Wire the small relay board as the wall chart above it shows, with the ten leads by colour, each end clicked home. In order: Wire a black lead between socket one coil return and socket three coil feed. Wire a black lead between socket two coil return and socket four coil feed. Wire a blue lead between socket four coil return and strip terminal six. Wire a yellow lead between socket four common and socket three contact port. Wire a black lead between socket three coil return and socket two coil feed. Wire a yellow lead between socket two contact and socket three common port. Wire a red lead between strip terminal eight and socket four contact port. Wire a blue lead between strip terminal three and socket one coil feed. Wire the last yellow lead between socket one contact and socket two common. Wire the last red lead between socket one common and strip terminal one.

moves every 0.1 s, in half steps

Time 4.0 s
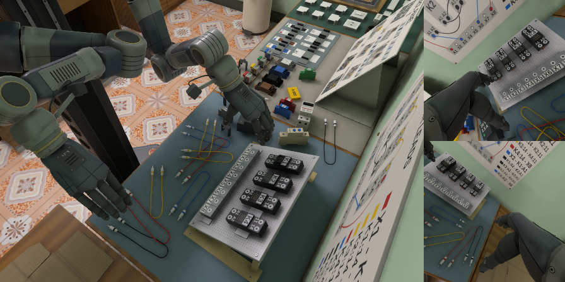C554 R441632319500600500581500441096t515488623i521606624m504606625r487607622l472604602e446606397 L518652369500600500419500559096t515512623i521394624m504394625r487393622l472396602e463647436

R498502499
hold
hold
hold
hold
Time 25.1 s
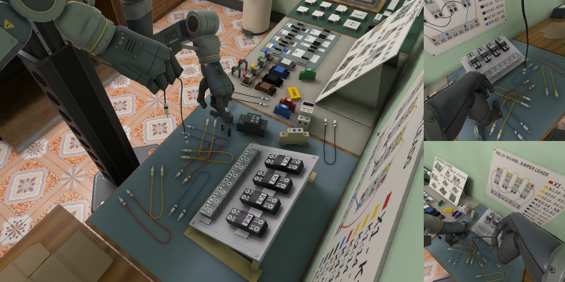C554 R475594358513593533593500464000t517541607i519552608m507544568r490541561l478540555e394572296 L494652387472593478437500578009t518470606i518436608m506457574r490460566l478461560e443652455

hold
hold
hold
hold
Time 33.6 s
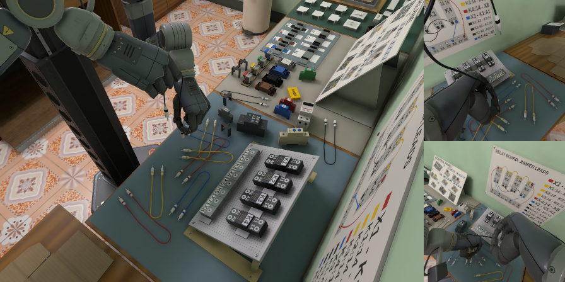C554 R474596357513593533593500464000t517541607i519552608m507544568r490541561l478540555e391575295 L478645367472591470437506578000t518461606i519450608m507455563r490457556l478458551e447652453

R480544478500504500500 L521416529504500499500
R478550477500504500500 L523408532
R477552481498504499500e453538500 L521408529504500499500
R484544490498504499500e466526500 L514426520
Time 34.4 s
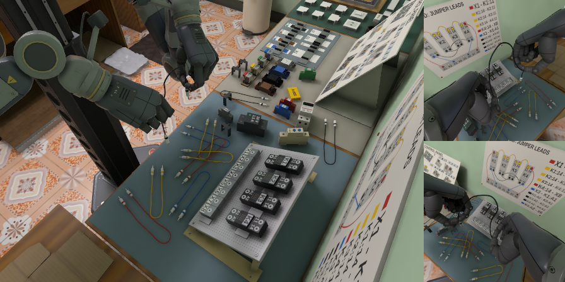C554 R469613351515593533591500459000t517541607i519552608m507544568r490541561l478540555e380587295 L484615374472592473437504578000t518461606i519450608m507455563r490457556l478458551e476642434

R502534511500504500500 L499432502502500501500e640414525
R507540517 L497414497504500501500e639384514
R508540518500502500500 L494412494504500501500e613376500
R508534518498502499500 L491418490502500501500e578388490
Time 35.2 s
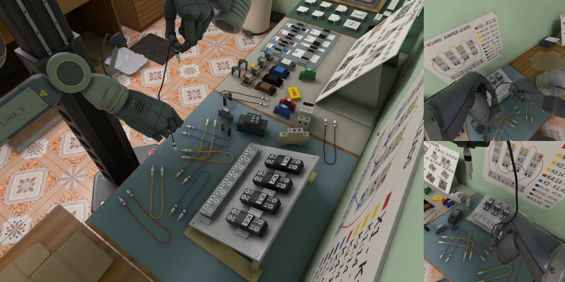C554 R472627357516593532590500456000t517541607i519552608m507544568r490541561l478540555e385595297 L482587371472593477437500578000t518461606i519450608m507455563r490457556l478458551e512603435

L497488501
hold
hold
hold
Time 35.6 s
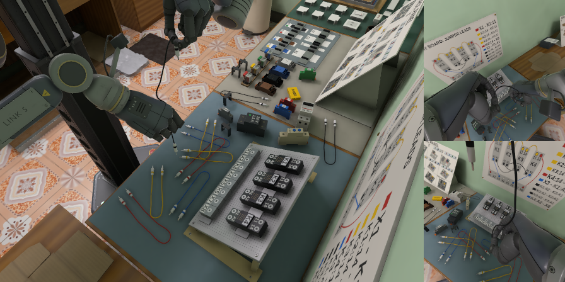C554 R472628357516593532590500456000t517541607i519552608m507544568r490541561l478540555e385595297 L482586371472593477437500578000t518461606i519450608m507455563r490457556l478458551e513601435

hold
hold
hold
hold
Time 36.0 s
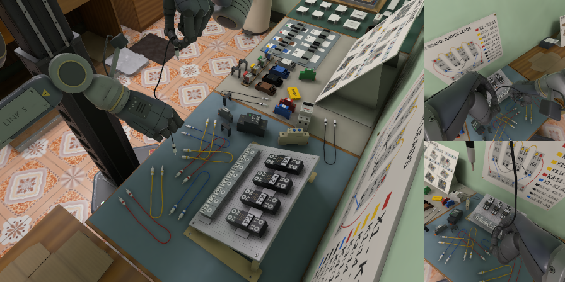C554 R472628357516593532590500456000t517541607i519552608m507544568r490541561l478540555e385595297 L482586371472593477437500578000t518461606i519450608m507455563r490457556l478458551e513601435

hold
Rt500499499i500502500m500500502r500500501l501500501
Rt500493500i499508500m500499504r500500502l501499503
Rt500489500i498512500r500501503l501498503
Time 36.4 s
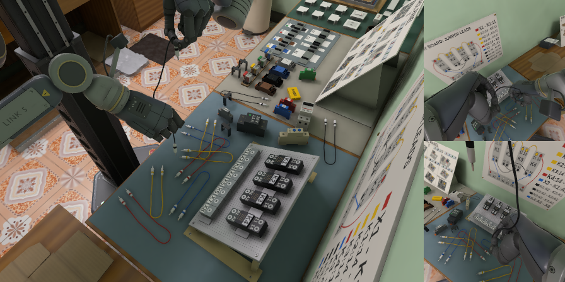C554 R472628357516593532590500456000t517539606i519554608m507544570r490541562l479540556e385595297 L482586371472593477437500578000t518461606i519450608m507455563r490457556l478458551e513601435

Rt500490501m500499504r500500503l500499503
Rt500494500i499506500m500500502
Rm499500502
Rm499501501r500499501l500500501
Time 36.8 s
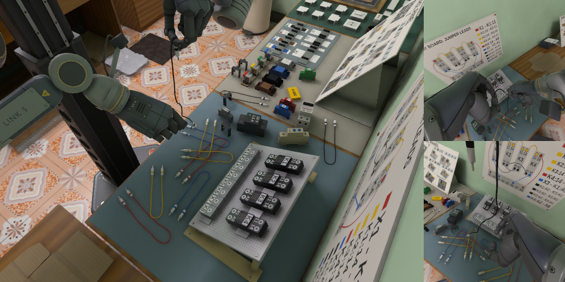C554 R472628357516593532590500456009t517530607i518564608m507543573r490541564l479539559e385595297 L482586371472593477437500578000t518461606i519450608m507455563r490457556l478458551e513601435

R496500499
R486502484500498500500r500499501
R474508467
R462518452500496500500r500500501e410504508
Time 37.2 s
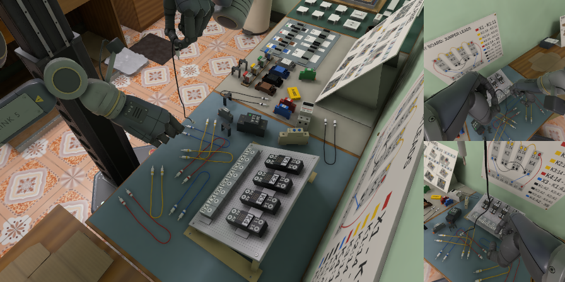C554 R470629353516593532590500457009t517530607i517565608m506543574r490540566l479539560e378596297 L482586371472593477437500578000t518461606i519450608m507455563r490457556l478458551e513601435

R457532448500494500500e398508516
R466554460500492500500e417520523
R477572475500494500500e442532526
R488574485500494500500e465530521
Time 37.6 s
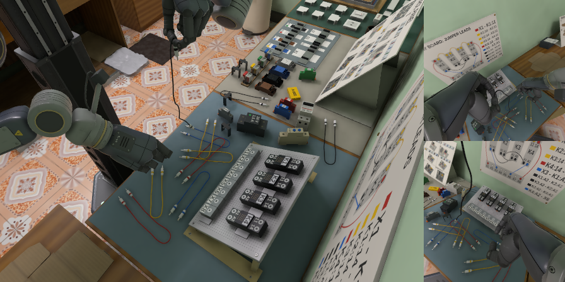C554 R462640344514593533592500461010t517530607i517565608m506543574r490540566l479539560e360600302 L482586371472593477437500578000t518461606i519450608m507455563r490457556l478458551e513601435

R494566494e479526516
R495550496498496499500
R496532499
R497516501
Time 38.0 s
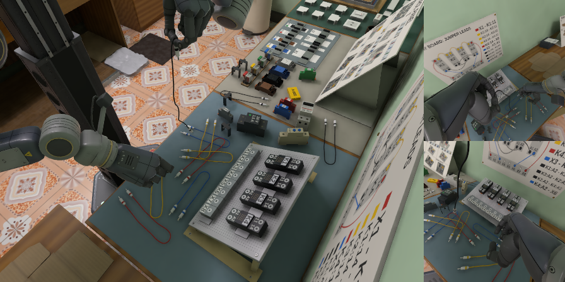C554 R462651342514593533593499464010t517530607i517565608m506543574r490540566l479539560e357604305 L482586371472593477437500578000t518461606i519450608m507455563r490457556l478458551e513601435

hold
hold
hold
hold
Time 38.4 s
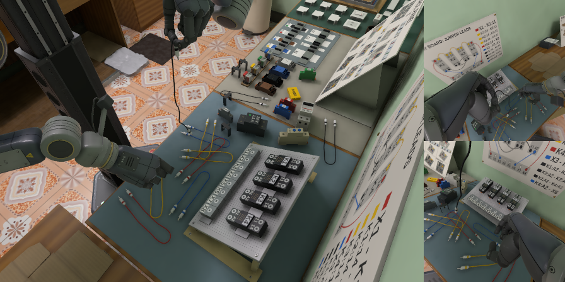C554 R461652342514593533593499464010t517530607i517565608m506543574r490540566l479539560e356605305 L482586371472593477437500578000t518461606i519450608m507455563r490457556l478458551e513601435

hold
hold
hold
hold
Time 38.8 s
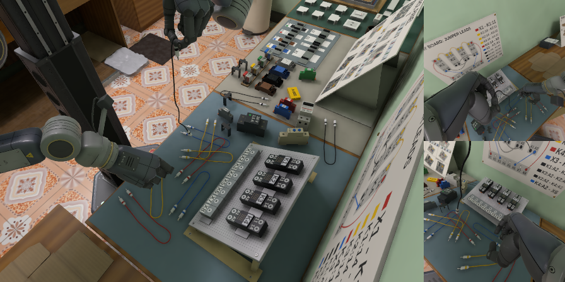C554 R461652342514593533593499464010t517530607i517565608m506543574r490540566l479539560e357605305 L482586371472593477437500578000t518461606i519450608m507455563r490457556l478458551e513601435

hold
hold
hold
hold
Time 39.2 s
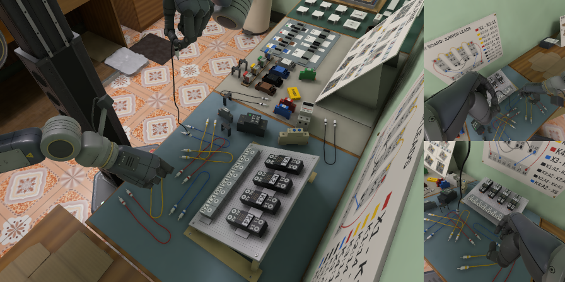C554 R461652342514593533593499464010t517530607i517565608m506543574r490540566l479539560e357605305 L482586371472593477437500578000t518461606i519450608m507455563r490457556l478458551e513601435

R516498521506500494500
R534496542511498487500
R548494562514498479500
R557494572517498476500
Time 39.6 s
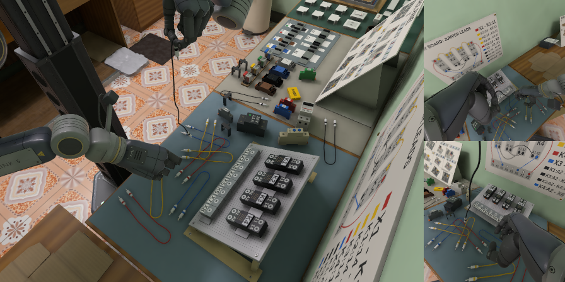C554 R468651350521589539593494464010t517530607i517565608m506543574r490540566l479539560e360613308 L482586371472593477437500578000t518461606i519450608m507455563r490457556l478458551e513601435

R552494568517498476500
R542494555513498481500e527550531
R527492544509500488500e524534521
R516492533e524526517
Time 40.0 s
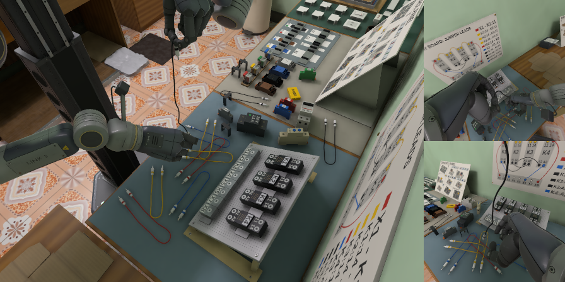C554 R478650363532581549592485464010t517530607i517565608m506543574r490540566l479539560e367624314 L482586371472593477437500578000t518461606i519450608m507455563r490457556l478458551e513601435

R511492529
R508494526
R504496518
hold
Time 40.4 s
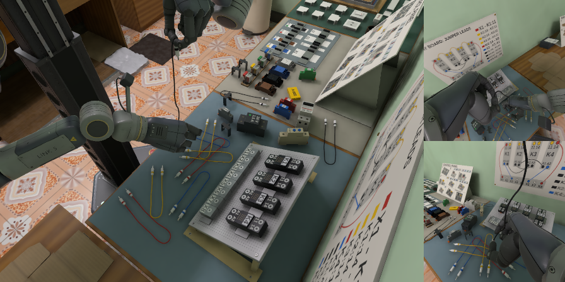C554 R480649368533581549592485464010t517530607i517565608m506543574r490540566l479539560e370629317 L482586371472593477437500578000t518461606i519450608m507455563r490457556l478458551e513601435

hold
hold
R498502499
R498506499
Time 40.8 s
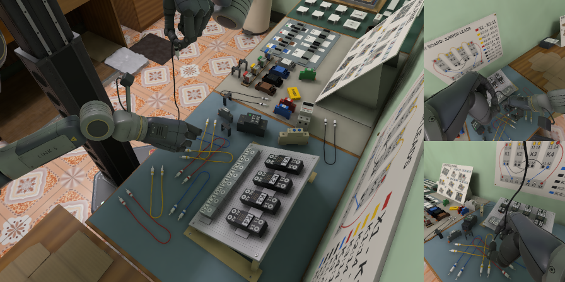C554 R480649368533581549592485464010t517530607i517565608m506543574r490540566l479539560e370629317 L482586371472593477437500578000t518461606i519450608m507455563r490457556l478458551e513601435

R498506499
hold
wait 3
Rt500504500i500496500
R499500502t500505500i500495500
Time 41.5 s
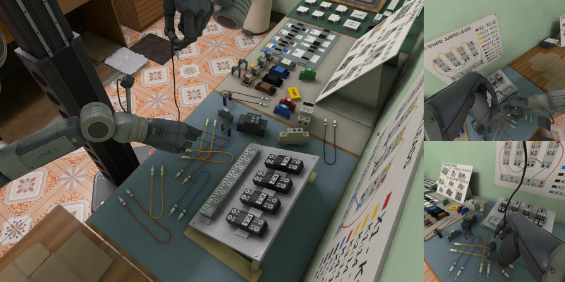C554 R480650368533581549592485464009t517530607i518564608m506543574r490540566l479539560e370629317 L482586371472593477437500578000t518461606i519450608m507455563r490457556l478458551e513601435

hold
Ri501495500
Ri501495500
Rt500501500i501495500
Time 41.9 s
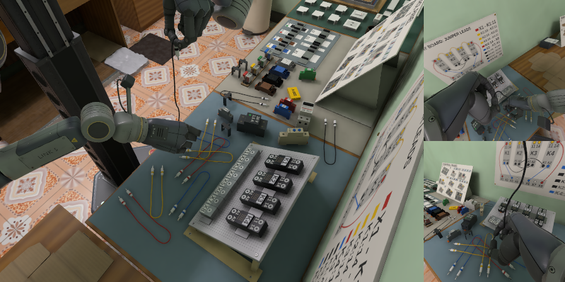C554 R480650368533581549592485464001t517535607i519559608m506543574r490540566l479539560e370629317 L482586371472593477437500578000t518461606i519450608m507455563r490457556l478458551e513601435

Rt500502500i500494500
Rt500503500i500495500
Rt500503500i500495499
Rt500503500i501494499
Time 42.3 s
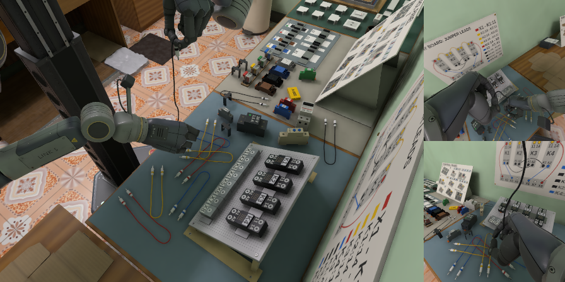C554 R480650368533581549592485464000t517537607i519553609m506543574r490540566l479539560e370629317 L482586371472593477437500578000t518461606i519450608m507455563r490457556l478458551e513601435

Rt500504499i501495498
Rt500504499i501495498
Rt500505499
Rt500501499i500498499
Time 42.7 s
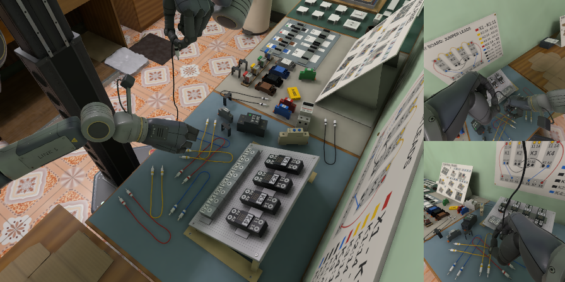C554 R480650368533581549592485464000t518539607i519551609m506543574r490540566l479539560e370629317 L482586371472593477437500578000t518461606i519450608m507455563r490457556l478458551e513601435

Rt501504497i501495496m500500499r500500499l500501499
Rt501508495i502491494m500500497r500500497l501500497
Rt501510494i502490493
Rm500500497r500500497l501501497
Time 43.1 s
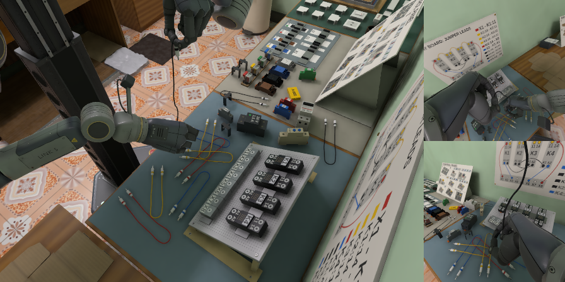C554 R480650368533581549592485464000t518539606i519550608m506543571r490540564l479539557e370629317 L482586371472593477437500578000t518461606i519450608m507455563r490457556l478458551e513601435

Rm500500497r500500497l501501497
Rm500500497
Rm500500497r500500497l500500498
Rm500500497r500500497l500500498
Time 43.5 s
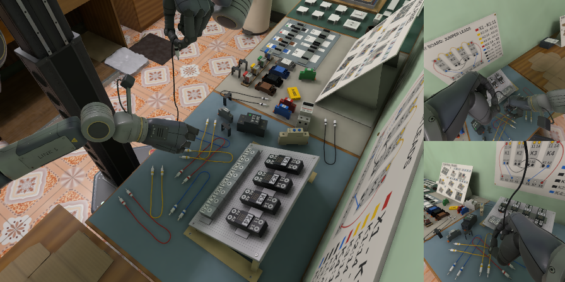C554 R480650368533581549592485464000t518539606i520550608m506544568r490540561l479540555e370629317 L482586371472593477437500578000t518461606i519450608m507455563r490457556l478458551e513601435

Rm500500497l500500498
Rm500500497r500501497l500501498
Rm500500497
Rm500501498l500501499
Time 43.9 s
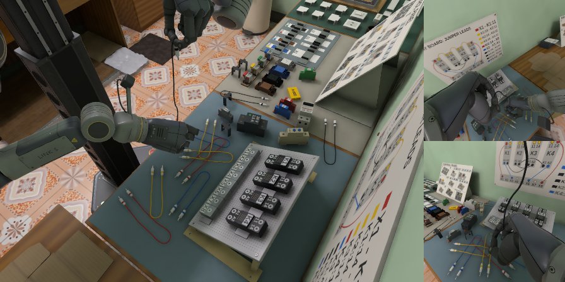C554 R480650368533581549592485464000t518539606i520550608m506544564r491541557l479541552e370629317 L482586371472593477437500578000t518461606i519450608m507455563r490457556l478458551e513601435

Rr499501499l500501499
Rm500501499
Rr499501499
Rr500501499
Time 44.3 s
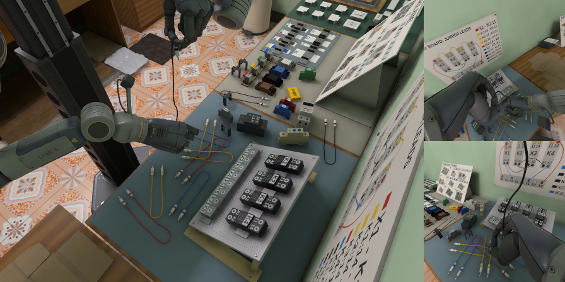C554 R480650368533581549592485464000t518539606i520550608m506545563r490542556l478542551e370629317 L482586371472593477437500578000t518461606i519450608m507455563r490457556l478458551e513601435

hold
Rr500501499 L499500502
R507492492496500499500 L509512499499502497500e501506520
R519482477492502497500 L520528497498502493500e506514547
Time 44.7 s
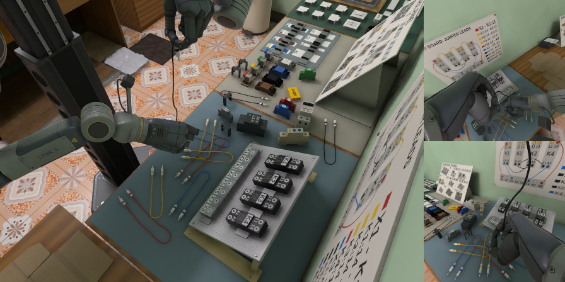C554 R481649367533581548592484464000t518539606i520550608m506545563r490543556l478542551e371628317 L483587371472593477438501578000t518461606i519450608m507455563r490457556l478458551e513602437

R533472463489502496500 L538546495493504489500e506524579
R541464451485504495500 L551562495490506486500e492548586
R548460445483504494500 L556572493490506486500e473570573
R550458444483504494500 L557574491488506485500
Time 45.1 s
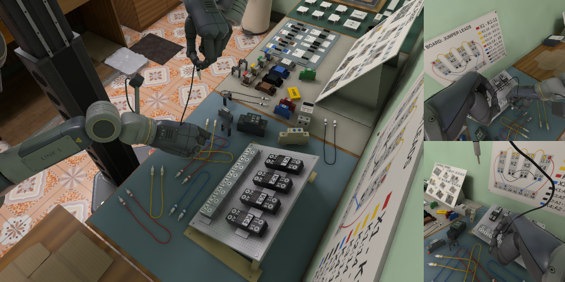C554 R490642356537585539590477464000t518539606i520550608m506545563r490543556l478542551e378623311 L493600369480594473441511580000t518461606i519450608m507455563r490457556l478458551e511611453

R552460440481506493500 L557576489489504483500e442588547
R552468440479506493500 L558576491489504483500e436584541
R552492440479506493500 L558576491489506483500e437572539
R552518444479506493500 L558576491489506483500e438560537
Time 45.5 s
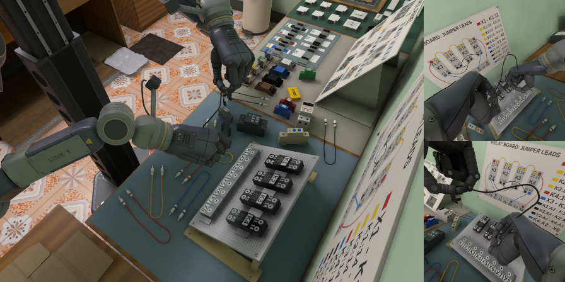C554 R502637342542587525588468465000t518539606i520550608m506545563r490543556l478542551e387617307 L507617366490594466447524581000t518461606i519450608m507455563r490457556l478458551e498629462

R548542456479504493500 L559576489489506483500e439550529
R540554466483504494500 L559576489489506483500e443542522
R528554476487504495500 L557574491490504486500e454532515
R519544483491502497500 L554568492491502488500
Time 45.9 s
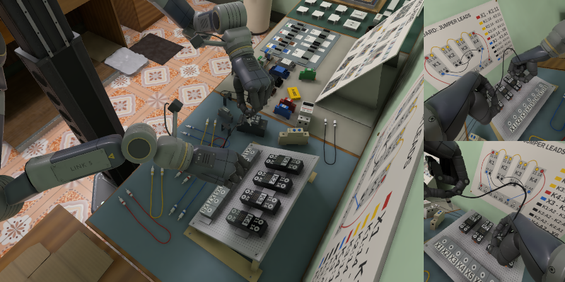C554 R511647334546588512585460467000t518539606i520550608m506545563r490543556l478542551e391621310 L520633364499591459454535581000t518461606i519450608m507455563r490457556l478458551e486638468

R515534488 L544554495495502492500
R512530491 L533538497
R506520496 L520518499
hold
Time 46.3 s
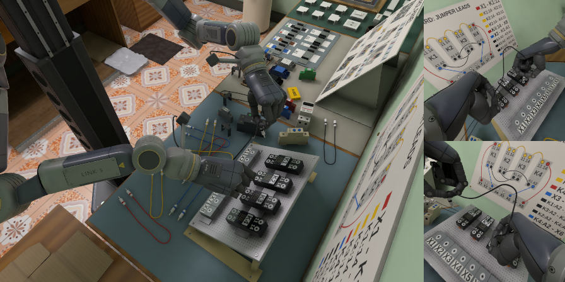C554 R514654332547588511585459467000t518539606i520550608m506545563r490543556l478542551e392624312 L529642363501590457456539581000t518461606i519450608m507455563r490457556l478458551e484639468

hold
hold
hold
hold
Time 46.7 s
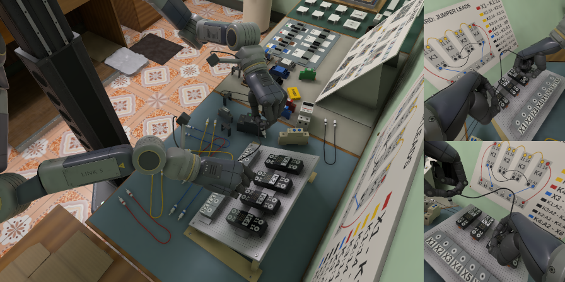C554 R514654331547588510585459467000t518539606i520550608m506545563r490543556l478542551e392624312 L529642363502590457456539581000t518461606i519450608m507455563r490457556l478458551e484639468

L491494497506498496500
L483486494512494491500
L476476489515490488500
L474472489518488485500
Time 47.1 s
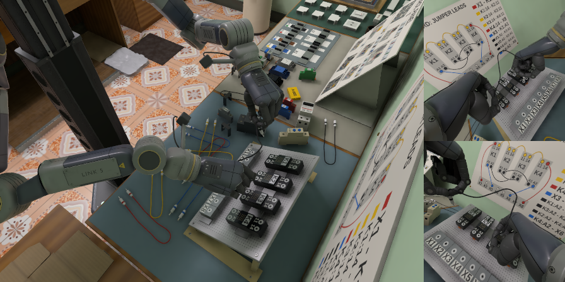C554 R514654332547588510585459467000t518539606i520550608m506545563r490543556l478542551e392624312 L526640361508593464454535582000t518461606i519450608m507455563r490457556l478458551e486638466

L474472489520490486500
L476474489517490487500
L482480491512492490500
L487486495509494493500
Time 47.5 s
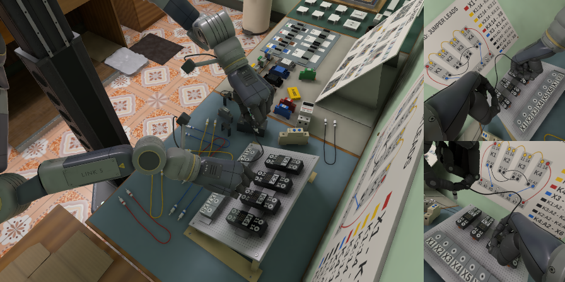C554 R514654331547588510585459467000t518539606i520550608m506545563r490543556l478542551e392624312 L522635359519595477451530582000t518461606i519450608m507455563r490457556l478458551e492635459

R497498501
hold
hold
hold
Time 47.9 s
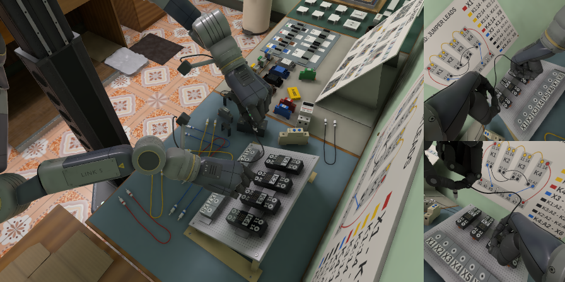C554 R514654331547588510585459467000t518539606i520550608m506545563r490543556l478542551e392624312 L521634359521596479451529582000t518461606i519450608m507455563r490457556l478458551e494634458

hold
hold
hold
hold
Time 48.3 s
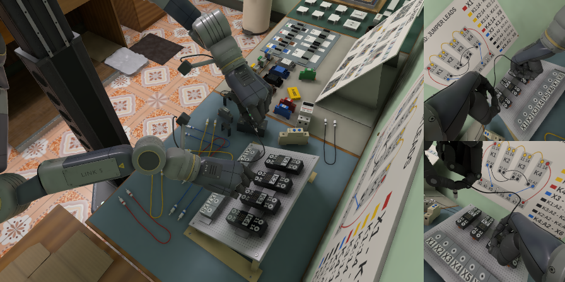C554 R514654331547588510585459467000t518539606i520550608m506545563r490543556l478542551e392624312 L521634359521596479451529582000t518461606i519450608m507455563r490457556l478458551e494634458

hold
hold
hold
hold
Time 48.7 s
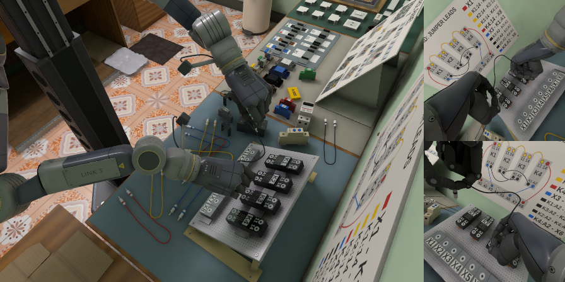C554 R514654331547588510585459467000t518539606i520550608m506545563r490543556l478542551e392624312 L521634359521596479451529582000t518461606i519450608m507455563r490457556l478458551e494634458

hold
hold
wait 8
R500500500
R500502500
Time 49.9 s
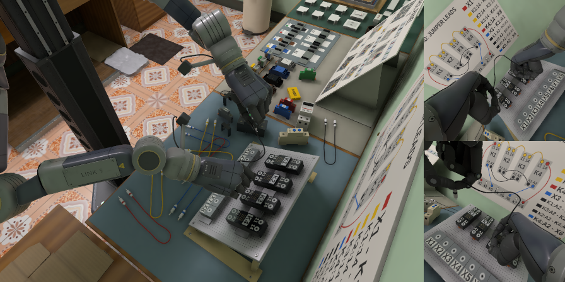C554 R514654331547588510585459467000t518539606i520550608m506545563r490543556l478542551e392624312 L521634359521596479451529582000t518461606i519450608m507455563r490457556l478458551e494634458

R500504500
R501506498
R501508498
R501508498
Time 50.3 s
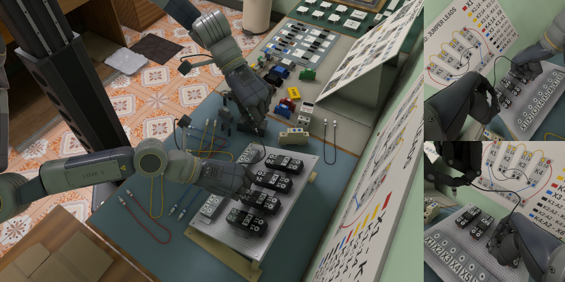C554 R515655331547588511585459467000t518539606i520550608m506545563r490543556l478542551e392624313 L521634359521596479451529582000t518461606i519450608m507455563r490457556l478458551e494634458

R500506500
R498504499
hold
hold
